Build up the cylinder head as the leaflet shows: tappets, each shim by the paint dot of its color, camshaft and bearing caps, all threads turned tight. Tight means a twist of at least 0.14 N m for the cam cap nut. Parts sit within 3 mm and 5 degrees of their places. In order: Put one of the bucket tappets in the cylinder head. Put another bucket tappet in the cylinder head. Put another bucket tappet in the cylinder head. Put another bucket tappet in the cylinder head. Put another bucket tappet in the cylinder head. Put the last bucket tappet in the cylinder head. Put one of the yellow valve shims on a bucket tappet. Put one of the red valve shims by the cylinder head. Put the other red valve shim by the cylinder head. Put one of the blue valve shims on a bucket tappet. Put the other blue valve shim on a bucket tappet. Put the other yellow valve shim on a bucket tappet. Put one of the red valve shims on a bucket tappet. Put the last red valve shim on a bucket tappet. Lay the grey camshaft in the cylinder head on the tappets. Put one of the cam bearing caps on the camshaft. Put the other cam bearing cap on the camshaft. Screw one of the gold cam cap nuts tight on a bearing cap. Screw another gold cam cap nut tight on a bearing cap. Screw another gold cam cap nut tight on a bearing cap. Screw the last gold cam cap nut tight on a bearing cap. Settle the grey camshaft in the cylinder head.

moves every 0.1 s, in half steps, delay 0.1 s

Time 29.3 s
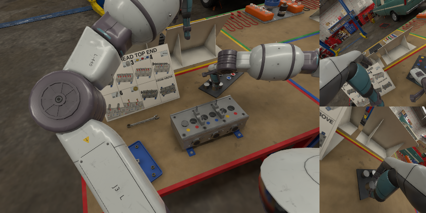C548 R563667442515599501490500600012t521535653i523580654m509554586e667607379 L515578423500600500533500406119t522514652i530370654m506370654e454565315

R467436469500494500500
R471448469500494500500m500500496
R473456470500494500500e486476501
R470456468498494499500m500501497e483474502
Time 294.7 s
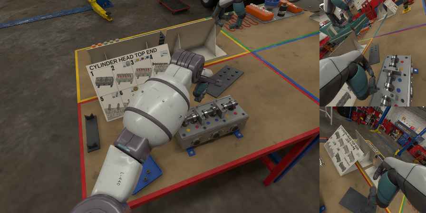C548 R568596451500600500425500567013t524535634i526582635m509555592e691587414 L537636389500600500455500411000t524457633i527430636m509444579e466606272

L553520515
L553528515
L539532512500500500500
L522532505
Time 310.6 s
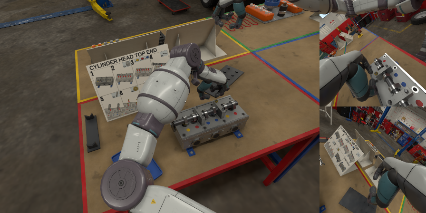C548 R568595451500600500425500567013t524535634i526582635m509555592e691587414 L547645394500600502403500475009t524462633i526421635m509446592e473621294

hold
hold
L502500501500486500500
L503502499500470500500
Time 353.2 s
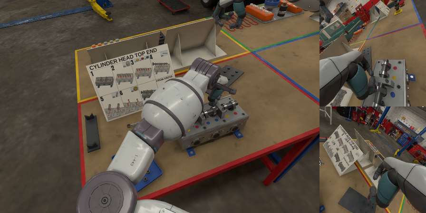C548 R568596452500600500426500567013t524535634i526582635m509555592e691588415 L551649392500600500446500416000t524456634i527429636m509444579e468607280

L500500500500518500500e501506507
L500500500500514500500
L501500498500510500500
L501500498500508500500
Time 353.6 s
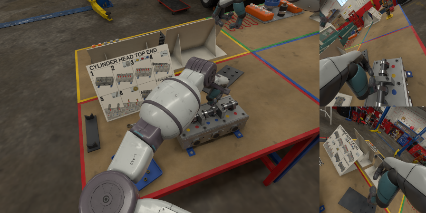C548 R568596452500600500426500567013t524535634i526582635m509555592e691588415 L551649392500600500436500423000t524456634i527429636m509444579e468609281

L501500498500508500500
L501500498500508500500
L501500498500506500500
L501500498500504500500
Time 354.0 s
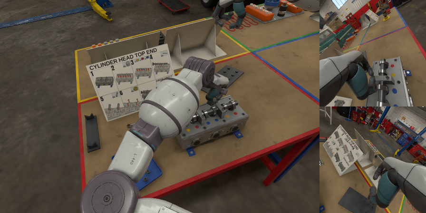C548 R568596452500600500426500567013t524535634i526582635m509555592e691588415 L551649392500600500432500427000t524456634i527429636m509444579e468610282

hold
hold
L498500499500498500500t500490495i502511494
L497500501500496500500t500499500i500501500
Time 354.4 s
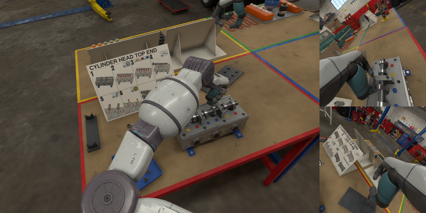C548 R568596452500600500426500567013t524535634i526582635m509555592e691588415 L551649392500600500432500427000t524456634i527429636m509444579e468610282

L497498501500496500500t500501500i500499500
L497500501500496500500t500501500
L497500501500496500500t500502500i500498500
L500500500500496500500t500502500i500498500
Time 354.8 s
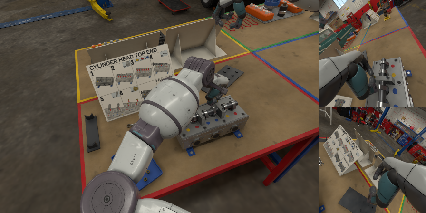C548 R568596452500600500426500567013t524535634i526582635m509555592e691588415 L551649393501600500434500425001t524457634i527428637m509444579e468610282

L500502500500500500500t500505500i499494500m500500501
L500504500500504500500i499495499m500501506
L500502500t500502499m500500507
Li500499499m500500507
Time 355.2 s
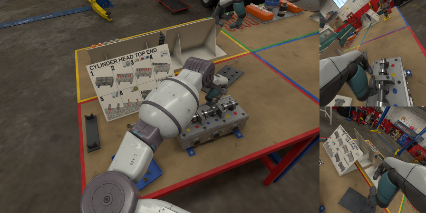C548 R569596452500600500426500567013t524535634i526582635m509555592e691588415 L551649393501600500433500426008t524462634i526423636m509445584e468610282

Lm500500507
Lm499501506
L499500502500502500500m499501505
L491502509499504502500
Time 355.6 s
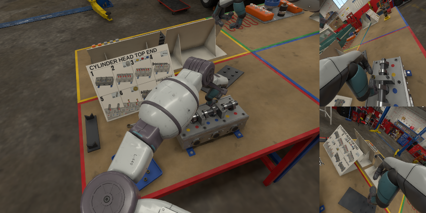C548 R569596452500600500426500567013t524535634i526582635m509555592e691588415 L551649393500600500433500426007t524461633i526422635m509445591e468610282

L483502514499506502500
L478502504500508500500e497504494
L479500489500508500500
L490498476500508500500
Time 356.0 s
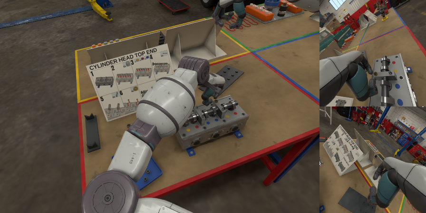C548 R569596452500600500426500567013t524535634i526582635m509555592e691588415 L547650394500600500429500429007t524461633i526422635m508446592e468611282

L510498469500508500500
L525502470500508500500i500501500
L543506471497510501500i501504499
L563506484497512501500i501505498e512494529
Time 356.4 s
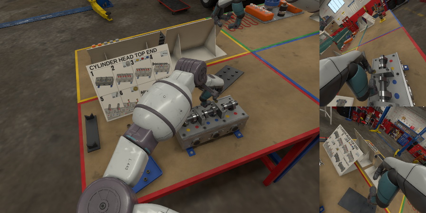C548 R567597453500600500426500567013t524535634i526582635m509555592e691588415 L546649391500600501427501432008t524461633i526420636m508445593e467612279

L579506502499516502500i501505498e522492553
L569504507499518502500
L537500515500514504500i500499500
L493500530502510501500t502494499i500499501
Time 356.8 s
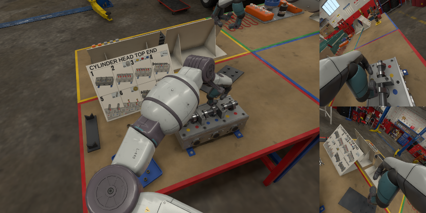C548 R569595452500600500426500567013t524535634i526582635m509555592e691588415 L555649393500600500422500437012t522467636i527425634m508445593e470612286

L476504532500510500500t501491496
L461506513500510500500t498489495i500499501
L459504483500508500500t499494497e487510473
L477498463500508500500t499500500e485500465
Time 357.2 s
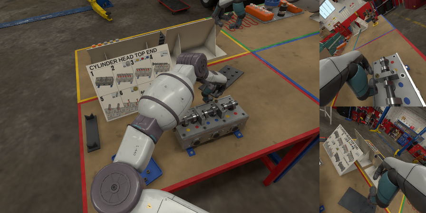C548 R569596453500600500426500567013t524535634i526582635m509555592e691588414 L548650396500600500418500443004t525459633i527423635m508445593e470614289

L502494458500508500500t500502501e490502476
L521500461499508502500i500501499e495502488
L535506464497510501500i501504498e499500497
L559508475497514501500
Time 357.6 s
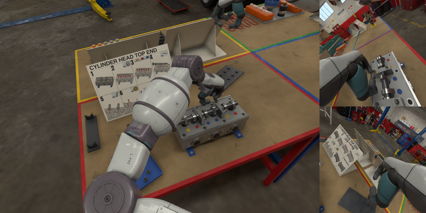C548 R567597454500600500426500567013t524535634i526582635m509555592e691588415 L546649392500600501416501446008t524460633i526419636m508445593e468614283

L577506487497516501500i501506498
L570504497499516502500
L508488486502498501500 B500500500
Li499491503
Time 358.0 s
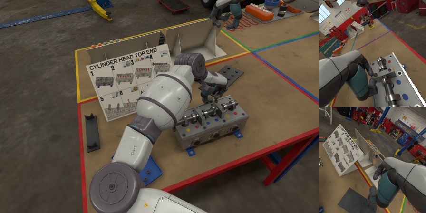C548 R566597453501600500425501567013t524535634i526582635m509555592e690587415 L551650394502600499413501451004t524461633i527428633m508445593e470616289

hold
hold
hold
hold
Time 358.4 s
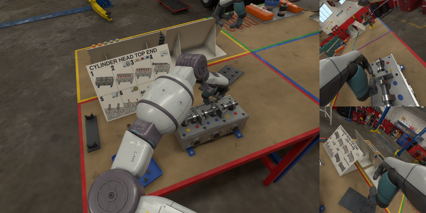C548 R568596452500600500426500567013t524535634i526582635m509555592e691587415 L549648392500600501415501447006t525460633i527423635m508445593e469616286

L504496497i499500501
L504490497
L500486500
L499486502e502486501
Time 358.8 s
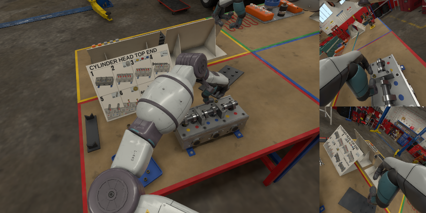C548 R568595452500600500426500567013t524535634i526582635m509555592e691587415 L549646392500600501415501447006t524461633i526423635m508445593e469615286

L499486502
L500490500
hold
hold
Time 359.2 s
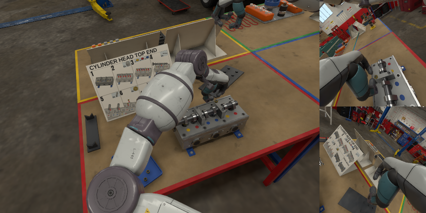C548 R568596452500600500426500567013t524535634i526582635m509555592e691588415 L549644393500600501415501447006t524461633i526423635m508445593e469613286

hold
hold
hold
L502500501500518500500
L504500500500534500500
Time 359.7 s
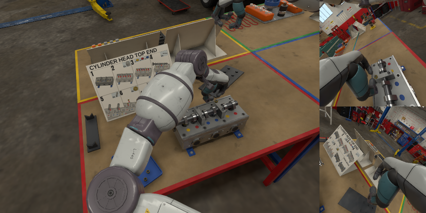C548 R568596452500600500426500567013t524535634i526582635m509555592e691588415 L549644392500600501414501449006t524461633i526423635m508445593e469613286

L506504501499538502500
L505504503499538502500e517508536
L506502501497540501500
L506502501497540501500
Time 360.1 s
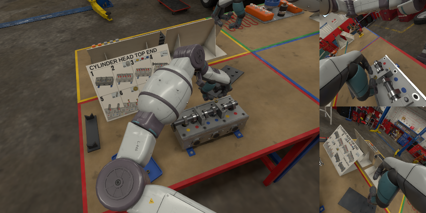C548 R568596452500600500426500567013t524535634i526582635m509555592e691588415 L550645393500600501403500476006t524461633i526423635m508445593e472617293

L506502501497540501500
L506502501499538502500e522504539
L506502501499538502500
L506502501497536501500
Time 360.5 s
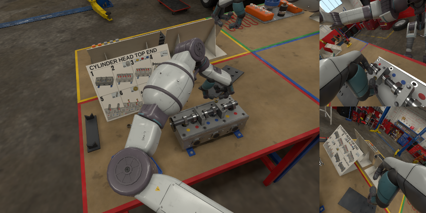C548 R568596452500600500426500567013t524535634i526582635m509555592e691588415 L552645393500600501400500509006t524461633i526423635m508445593e478619304

L504502502497522501500
L502502501
L499506497e500496500
L499512497e497498494
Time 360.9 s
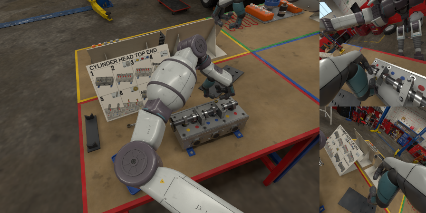C548 R568596452500600500426500567013t524535634i526582635m509555592e691588415 L552646393500600500402500519006t524461633i526423635m508445593e480620307

L500514500
L500512500
L500510500
L500506500
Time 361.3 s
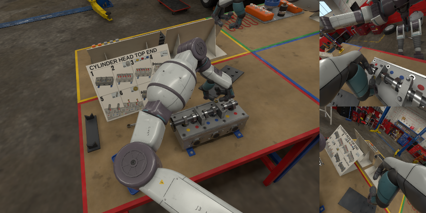C548 R568596452500600500426500567013t524535634i526582635m509555592e691587415 L552648393500600500402500519006t524461633i526423635m508445593e479621306

hold
L500500500
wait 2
L493482496500496500500t500503500i500497500
L485464490500488500500
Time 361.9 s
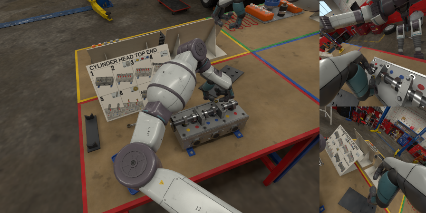C548 R568596452500600500426500567013t524535634i526582635m509555592e691587415 L552649393500600500402500519006t524461633i526423635m508445593e479621306

L477462483500476500500
L471474478500466500500e469482444
L465482472501462498500e464486433
L463484471501462498500e466488432
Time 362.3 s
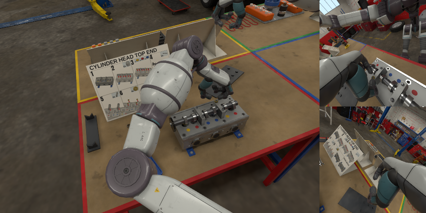C548 R568596452500600500426500567013t524535634i526582635m509555592e691587415 L548642389499600499400499502010t524463633i526420635m508445593e475617299

L462486473500464500500e469490431
L464486474500464500500e472486430
L465492472501462498500
L463492471501462498500
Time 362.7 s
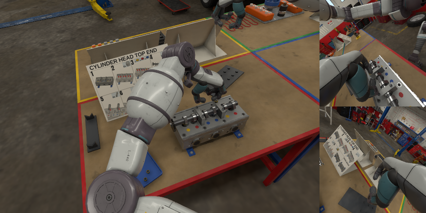C548 R568596452500600500426500567013t524535634i526582635m509555592e691587415 L540639383500600499403500474010t524463633i526420635m508445593e468615283

L462492470500464500500
L463496471500464500500
L464498469500462500500e484488428
L464500469500462500500e487486427
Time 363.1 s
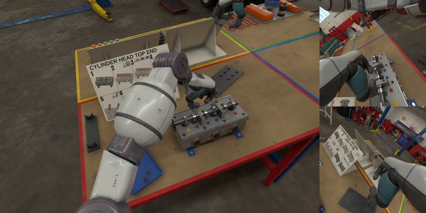C548 R568596452500600500425500567013t524535634i526582635m509555592e691587415 L532638377500600500415500448010t524463633i526420635m508445593e463613268

L464500469502464501500
L465504468502464501500
L465506468500464500500
L466506470500464500500
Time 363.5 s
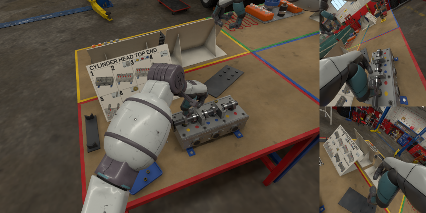C548 R568596452500600500426500567013t524535634i526582635m509555592e691587415 L523638369500600500436500423010t524463633i526420635m508445593e461611249

L466506470500462500500
L467506469500462500500e500490436
L468508467500464500500
L468510467500464500500
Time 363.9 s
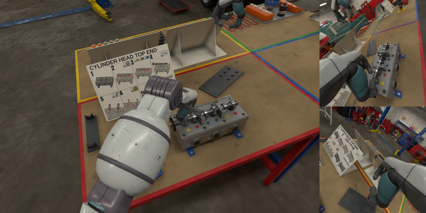C548 R568596452500600500426500567013t524535634i526582635m509555592e691587415 L516640362500600500460500408010t524463633i526420635m508445593e461610236

L467512469500462500500
L466512470500462500500
L468514471500464500500
L469516470499464502500
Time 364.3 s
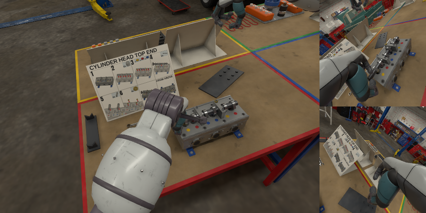C548 R568596452500600500426500567013t524535634i526582635m509555592e691587415 L509642356501600500485500401010t524463633i526420635m508445593e461611227

L469516470499462502500
L468516471501462503500e507500463
L468518471499464502500e506500464
L470520472500464500500e506504472
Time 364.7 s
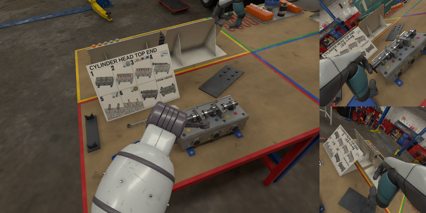C548 R568596452500600500426500567013t524535634i526582635m509555592e691588415 L501646349500600501517500401010t524463633i526420635m508445593e463612216

L471522473500464500500
L470524475499462502500
L470526475499462502500
L470526475499464502500
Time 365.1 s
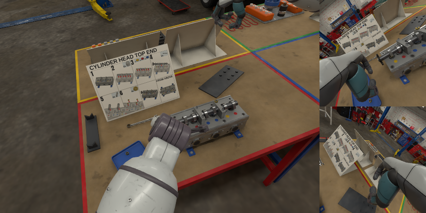C548 R568596452500600500426500567013t524535634i526582635m509555592e691588415 L495650344501600501540500408010t524463633i526420635m508445593e464614212

L470528475499464502500
L471530478497462501500
L472532480497462501500e499500502
L474532481499464502500
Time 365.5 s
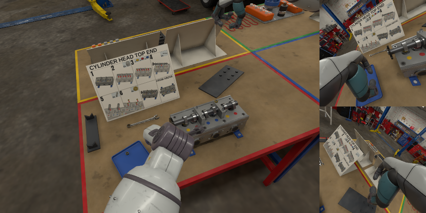C548 R568596452500600500426500567013t524535634i526582635m509555592e691587415 L488657338501600501567500426010t524463633i526420635m508445593e464616209

L475532480499464502500
L475534480497462501500
L474536481497462501500
L475536484499464502500
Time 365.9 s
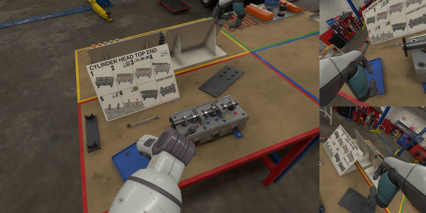C548 R568596452500600500426500567013t524535634i526582635m509555592e691587415 L483663334501600501583500445010t524463633i526420635m508445593e464617210

L476536485499464502500
L477536483497462501500e493502517
L477538483497462501500
L478540486499464502500
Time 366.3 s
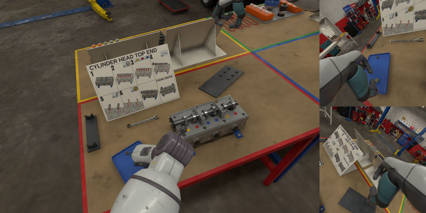C548 R568596452500600500426500567013t524535634i526582635m509555592e691588415 L477672330500600501597500474010t524463633i526420635m508445593e463619213

L485544490500474500500
L490544493498484499500
L494528494497492501500
hold
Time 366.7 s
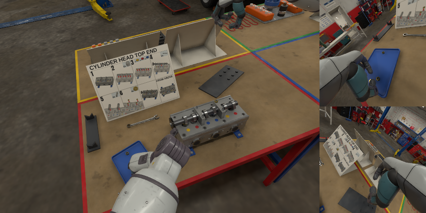C548 R568596452500600500426500567013t524535634i526582635m509555592e691588415 L474681327501600501600499491010t524463633i526420635m508445593e462622216

hold
L502498501500500500500
hold
L502502505500498500500
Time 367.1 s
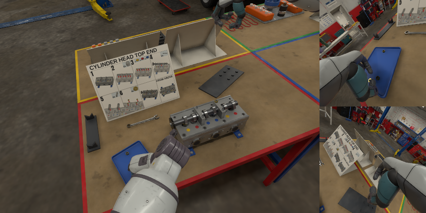C548 R568596452500600500426500567013t524535634i526582635m509555592e691588415 L474681327500600500600500492010t524463633i526420635m508445593e462622216

L502506508500494500500
L504508509500494500500
L504508509500494500500
L503508506500494500500
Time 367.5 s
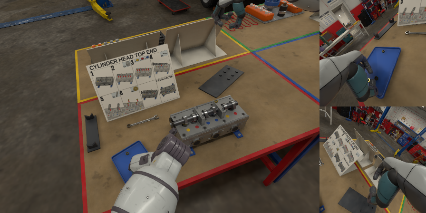C548 R568596452500600500426500567013t524535634i526582635m509555592e691588415 L474682329500600501600500495010t524463633i526420635m508445593e462623218

L502510505500494500500
L501512503500494500500
L499510502e500496509
L499508502500498500500
